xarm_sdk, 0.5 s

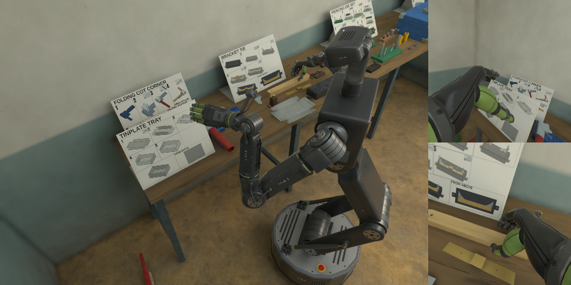R 378 -680 52, 28 34 -90, 84 -54 6, 47, tips 15 17 124, 21 79 125, 4 80 125, -12 81 122, -27 83 110. L 485 245 448, 63 -55 -55, -78 -46 -43, 96, tips 15 12 123, 21 -106 124, 4 -106 125, -13 -107 122, -28 -104 102. Base. Camera -8 1012 1172, 38 -60 -70, -89 -45 -9
right.set_servo_cartesian([377.6, -680.3, 51.6, 176.2, -25.8, 58.8])
right.set_gripper_position(413)
right.move_thumb(15.1, 17.5, 124.0)
right.move_index(21.0, 78.5, 125.3)
right.move_middle(4.2, 79.8, 124.9)
right.move_ring(-12.2, 80.7, 121.7)
right.move_little(-27.4, 82.8, 109.6)
left.set_servo_cartesian([484.6, 245.4, 448.2, -142.1, -45.8, -88.8])
left.set_gripper_position(850)
left.move_thumb(15.0, 12.0, 123.1)
left.move_index(21.1, -105.6, 124.2)
left.move_middle(4.0, -106.2, 125.3)
left.move_ring(-12.6, -106.9, 121.5)
left.move_little(-28.1, -104.4, 102.2)
base.move(0.0, 0.0, 0.0)

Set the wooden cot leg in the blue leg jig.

right.set_servo_cartesian([380.2, -675.2, 28.5, 176.2, -25.7, 58.8])
right.set_gripper_position(447)
right.move_thumb(14.7, 13.9, 124.3)
right.move_index(21.0, 80.0, 125.2)
right.move_middle(4.1, 79.4, 124.9)
right.move_ring(-12.3, 80.5, 121.7)
right.move_little(-27.5, 82.9, 109.5)
left.set_servo_cartesian([484.8, 245.4, 448.1, -142.1, -45.8, -88.8])
base.move(0.0, -0.2, 0.0)
